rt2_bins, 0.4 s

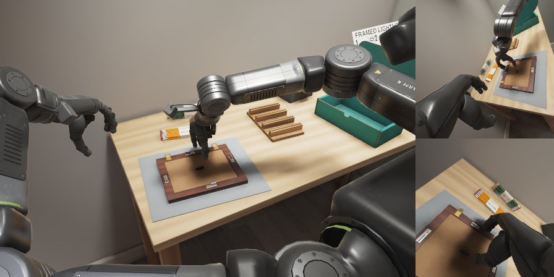R 576 77 55, -15 3 -99, 97 -20 -15, 60, tips 15 10 125, 24 84 125, 6 84 125, -10 40 66, -21 39 60. L 553 341 209, 10 -15 -98, -54 82 -18, 60, tips 15 -9 124, 24 -84 125, 6 -84 125, -10 -40 66, -22 -39 60. Base. Camera -43 396 608, 70 -39 -60, -50 -87 -2

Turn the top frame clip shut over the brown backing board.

0 128 128 128 128 128 128 139 169 189 97 130 169 110 127 174 118 123 186 167 117 161 160 128 128 128 128 128 128 95 128 128 128 128 128 128 128 128 128 128 128 128 128 128 128 128 128 128
